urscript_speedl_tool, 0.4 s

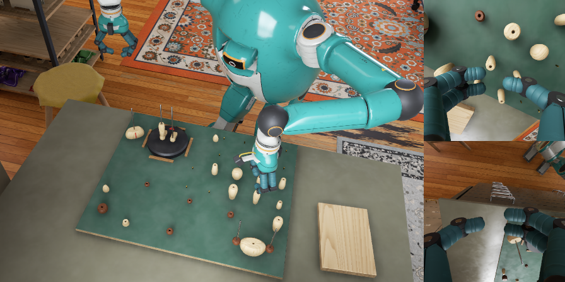R -262 797 1064, 0 100 0, 100 0 -5, 24, tips 0 -21 130, 12 20 130, -12 20 131. L 171 880 636, -1 100 0, -28 0 96, 21, tips 0 19 129, 12 -19 131, -12 -18 131. Base. Camera 990, 4 75 66, 100 -5 0

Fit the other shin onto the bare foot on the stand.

speedl(in_tool([0.000, 0.000, 0.000, 0.00, 0.00, 0.00]), a=5) # right
rq_move(206) # right
set_thumb([0.000, 0.000, 0.000]) # right
set_index([0.000, 0.000, 0.000]) # right
set_middle([0.000, 0.000, 0.000]) # right
speedl(in_tool([-0.005, -0.011, 0.019, 0.00, -0.01, -0.05]), a=5) # left
rq_move(213) # left
set_thumb([0.000, 0.000, 0.000]) # left
set_index([0.000, 0.000, 0.000]) # left
set_middle([0.000, 0.000, 0.000]) # left
set_base([0.000, 0.000, 0.000])
